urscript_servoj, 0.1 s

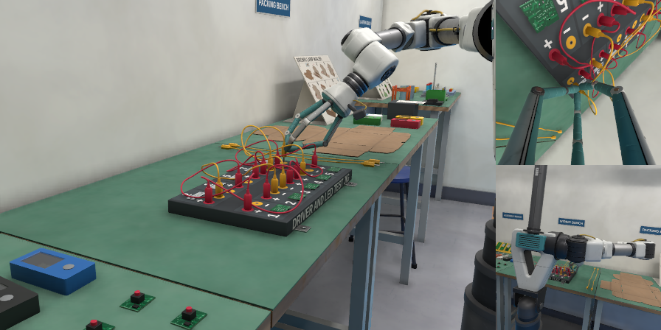R joints 103 65 -103 139 -132 52 -121, 504 -90 864, 61 39 -69, 61 33 72, 2, tips 0 -4 197, 9 2 198, -9 3 198. Torso joints 253. Base. Camera 107 947 1102, 42 -87 -25, -90 -44 1
servoj([1.8006, 1.1408, -1.7977, 2.4282, -2.3032, 0.9004, -2.1049])
rq_move(252)
set_thumb([0.000, -0.004, 0.197])
set_index([0.009, 0.002, 0.198])
set_middle([-0.009, 0.003, 0.198])
set_torso([0.253])
set_base([0.000, 0.000, 0.0000])

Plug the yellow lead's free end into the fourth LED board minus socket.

servoj([1.7853, 1.1398, -1.8013, 2.4283, -2.3261, 0.8970, -2.0965])
rq_move(255)
set_thumb([0.000, -0.001, 0.196])
set_index([-0.006, -0.001, 0.193])
set_middle([0.007, 0.000, 0.192])
set_base([0.000, 0.000, 0.0001])
